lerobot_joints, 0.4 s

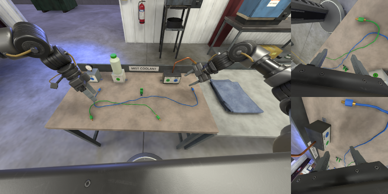R joints 76 54 -68 90 -71 4 10, 604 -325 149, 29 45 -85, -85 -30 -44, 64. L joints 107 49 -103 111 -71 30 93, 455 252 205, -19 -36 -91, 86 39 -33, 75. Torso joints 708. Camera 124 -4 606, 60 -3 -80, -5 -100 0
{"right_j1.pos": 75.7, "right_j2.pos": 53.9, "right_j3.pos": -67.6, "right_j4.pos": 90.0, "right_j5.pos": -71.4, "right_j6.pos": 4.2, "right_j7.pos": 10.4, "right_grip.pos": 58, "left_j1.pos": 107.3, "left_j2.pos": 48.8, "left_j3.pos": -102.8, "left_j4.pos": 110.7, "left_j5.pos": -71.2, "left_j6.pos": 30.3, "left_j7.pos": 93.5, "left_grip.pos": 68, "t1.pos": 708.1}

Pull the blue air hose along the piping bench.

{"right_j1.pos": 74.8, "right_j2.pos": 49.6, "right_j3.pos": -70.3, "right_j4.pos": 92.5, "right_j5.pos": -70.0, "right_j6.pos": 3.6, "right_j7.pos": 30.6, "right_grip.pos": 53, "left_j1.pos": 108.3, "left_j2.pos": 45.1, "left_j3.pos": -114.5, "left_j4.pos": 101.5, "left_j5.pos": -70.9, "left_j6.pos": 34.9, "left_j7.pos": 110.0, "left_grip.pos": 64, "t1.pos": 707.8}
